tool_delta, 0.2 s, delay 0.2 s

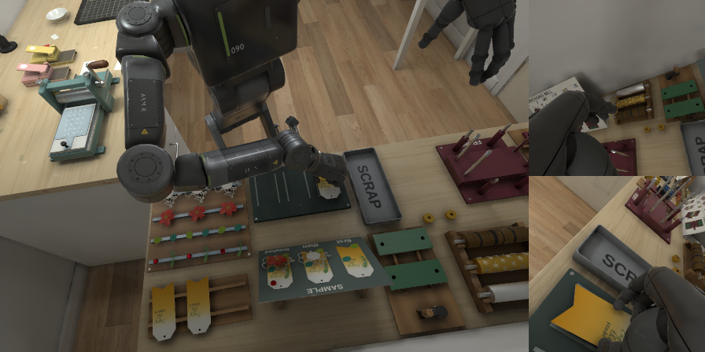R 116 708 396, 0 100 1, 99 0 13, 24, tips 15 20 124, 15 73 125, 6 45 65, -10 42 57, -22 42 52. L 295 347 423, 0 100 0, -49 0 87, 96, tips 15 12 123, 21 -106 124, 4 -106 125, -13 -107 122, -28 -104 102. Base. Camera 747, -8 86 50, 100 9 0

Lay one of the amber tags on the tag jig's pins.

R497502509500516500485t500504500i500496499m500500500r500500500l500500500 B500500500
